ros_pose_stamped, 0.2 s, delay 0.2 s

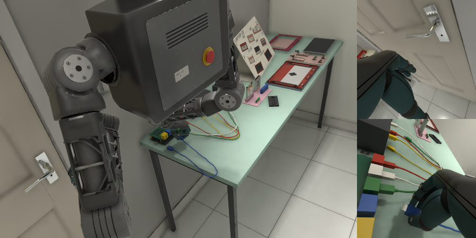R 295 -269 50, 9 -4 -100, -37 -93 0, 15, tips 15 32 124, 24 62 125, 7 63 125, -10 40 62. L 262 216 237, -1 0 -100, -58 -82 1, 96, tips 15 12 123, 21 -106 124, 4 -106 125, -13 -107 122. Base. Camera -534 493 949, 60 -56 -58, -74 -65 -14
right_pose: {position: {x: 0.2949, y: -0.2685, z: 0.0497}, orientation: {x: 0.981, y: -0.190, z: 0.047, w: 0.009}}
right_gripper: {position: 0.0153}
right_thumb: {thumb_x: 0.0145, thumb_y: 0.0324, thumb_z: 0.1243}
right_index: {index_x: 0.0239, index_y: 0.0623, index_z: 0.1253}
right_middle: {middle_x: 0.0067, middle_y: 0.0631, middle_z: 0.1249}
right_ring: {ring_x: -0.0098, ring_y: 0.0403, ring_z: 0.0617}
left_pose: {position: {x: 0.2621, y: 0.2155, z: 0.2371}, orientation: {x: 0.953, y: -0.303, z: -0.002, w: 0.003}}
left_gripper: {position: 0.0960}
left_thumb: {thumb_x: 0.0150, thumb_y: 0.0120, thumb_z: 0.1231}
left_index: {index_x: 0.0211, index_y: -0.1056, index_z: 0.1242}
left_middle: {middle_x: 0.0040, middle_y: -0.1062, middle_z: 0.1253}
left_ring: {ring_x: -0.0126, ring_y: -0.1069, ring_z: 0.1215}
base: {forward: 0.0000, left: 0.0000, turn_left: 0.000}

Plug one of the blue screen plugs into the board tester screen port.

right_pose: {position: {x: 0.3054, y: -0.3400, z: 0.0801}, orientation: {x: 0.988, y: -0.145, z: 0.045, w: 0.010}}
right_gripper: {position: 0.0003}
right_thumb: {thumb_x: 0.0158, thumb_y: 0.0452, thumb_z: 0.1207}
right_index: {index_x: 0.0227, index_y: 0.0563, index_z: 0.1239}
right_middle: {middle_x: 0.0064, middle_y: 0.0573, middle_z: 0.1229}
right_ring: {ring_x: -0.0098, ring_y: 0.0413, ring_z: 0.0571}
left_pose: {position: {x: 0.2622, y: 0.2154, z: 0.2372}, orientation: {x: 0.953, y: -0.303, z: -0.002, w: 0.002}}
